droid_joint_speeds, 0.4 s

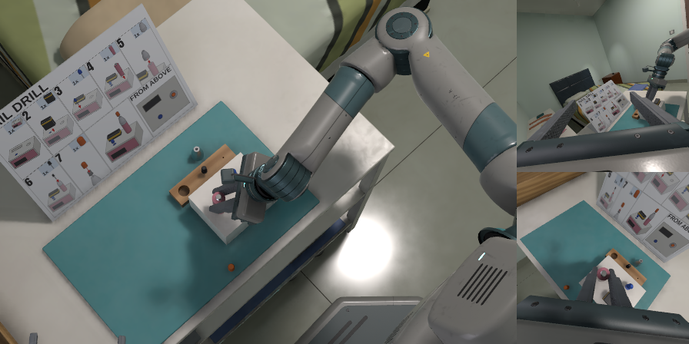R joints 76 23 -96 120 -136 74 69, 558 39 137, 42 29 -86, 57 -82 0, 26. L joints 3 33 47 122 105 -81 134, 489 414 388, 70 -71 -7, -70 -68 -21, 128. Torso joints 720. Camera 178 327 1721, 22 -23 -95, -72 -70 1

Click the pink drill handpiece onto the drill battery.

[-0.07, 0.00, -0.04, -0.06, -0.08, -0.05, -0.01, 1.00, 0.00, 0.00, 0.00, 0.00, 0.00, 0.00, 0.00, 0.00, 0.000]
